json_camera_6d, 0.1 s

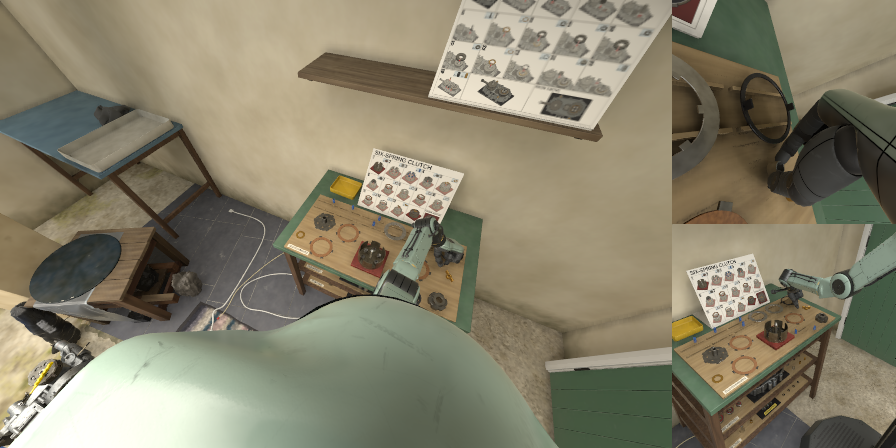R 472 168 976, 11 83 54, 97 -21 12, 3, tips 19 39 149, 22 70 150, 8 53 80, -13 50 71. Base. Camera 926, 0 -59 -81
{"arm": {"position": [0.472, 0.168, 0.976], "rotation": [-0.209, -0.513, 0.833, 0.971, -0.207, 0.117], "gripper": 0.003, "thumb": [0.019, 0.039, 0.149], "index": [0.022, 0.070, 0.150], "middle": [0.008, 0.053, 0.080], "ring": [-0.013, 0.050, 0.071]}, "base": [0.000, 0.000, 0.000]}

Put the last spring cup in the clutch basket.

{"arm": {"position": [0.472, 0.164, 0.971], "rotation": [-0.211, -0.511, 0.833, 0.971, -0.205, 0.119], "gripper": 0.000, "thumb": [0.020, 0.046, 0.147], "index": [0.022, 0.065, 0.149], "middle": [0.008, 0.054, 0.079], "ring": [-0.013, 0.050, 0.070]}, "base": [0.000, 0.000, 0.000]}
